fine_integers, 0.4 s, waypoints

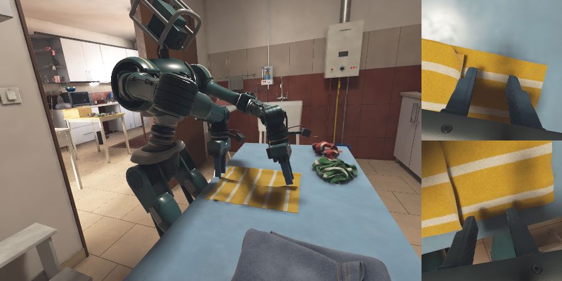R 297 -119 860, 0 -10 -99, 1 -99 10, 36. L 537 -116 862, 27 -9 -96, 0 -100 9, 36. Base. Camera 579 -781 1172, -41 88 -25, 91 41 -8
29747,-11917,86045,30379,107,-71,3642,53703,-11599,86159,30202,218,4162,3646,0,0,0

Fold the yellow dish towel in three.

29746,-11958,86040,30394,106,-72,3642,53700,-11677,86128,30215,212,4163,3646,3,-4149,28
